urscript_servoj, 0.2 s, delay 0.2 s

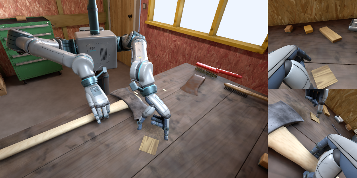R joints 123 38 61 96 -74 -60 60, 614 -80 984, -1 0 -100, 96 28 -1, 35, tips 12 18 122, 21 69 123, 5 67 123, -12 67 119, -28 100 99. L joints 115 -4 31 34 -37 -60 102, 798 62 1017, 27 -36 -89, -70 -71 7, 54, tips 15 3 123, 15 -97 120, 7 -36 87, -9 -31 78, -18 -32 70. Torso joints 745. Camera 1084 -144 1437, -76 33 -57, 37 93 4
servoj([2.1485, 0.6551, 1.0633, 1.6809, -1.2860, -1.0512, 1.0547]) # right
rq_move(159) # right
set_thumb([0.012, 0.018, 0.122]) # right
set_index([0.021, 0.069, 0.123]) # right
set_middle([0.005, 0.067, 0.123]) # right
set_ring([-0.012, 0.067, 0.119]) # right
set_little([-0.028, 0.100, 0.099]) # right
servoj([2.0041, -0.0758, 0.5380, 0.5948, -0.6478, -1.0458, 1.7870]) # left
rq_move(106) # left
set_thumb([0.015, 0.003, 0.123]) # left
set_index([0.015, -0.097, 0.120]) # left
set_middle([0.007, -0.036, 0.087]) # left
set_ring([-0.009, -0.031, 0.078]) # left
set_little([-0.018, -0.032, 0.070]) # left
set_torso([0.745])

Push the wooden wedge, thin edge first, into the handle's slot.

servoj([2.1478, 0.6615, 1.0658, 1.6821, -1.2878, -1.0473, 1.0431]) # right
rq_move(199) # right
set_thumb([0.011, 0.060, 0.105]) # right
set_index([0.020, 0.044, 0.115]) # right
set_middle([0.004, 0.055, 0.118]) # right
set_ring([-0.011, 0.061, 0.118]) # right
servoj([2.0104, -0.0843, 0.5001, 0.6504, -0.6794, -0.9677, 1.8474]) # left
rq_move(139) # left
set_thumb([0.015, -0.005, 0.120]) # left
set_index([0.015, -0.089, 0.120]) # left
set_little([-0.018, -0.033, 0.071]) # left
